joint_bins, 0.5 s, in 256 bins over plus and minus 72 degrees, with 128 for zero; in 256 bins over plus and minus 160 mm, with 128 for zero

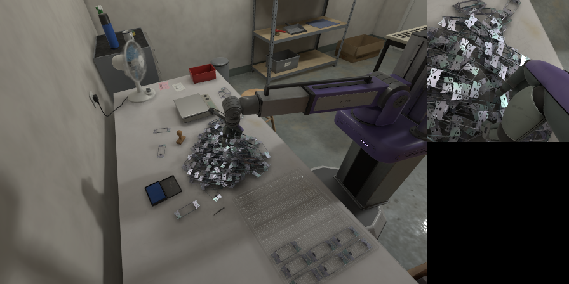R joints 3 94 168 -17 -97 132, 713 -92 128, 38 17 -91, -62 -69 -38, 24, tips 14 17 123, 15 78 123, 6 36 86, -8 31 78, -18 32 70. Torso joints 554. Base. Camera 891 629 819, -12 -73 -68, -97 24 -9

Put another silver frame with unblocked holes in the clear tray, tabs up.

132 124 197 117 121 95 66 128 128 128 128 128 128 128 128 128 128 128 128 128 128 128 128 128 128 128
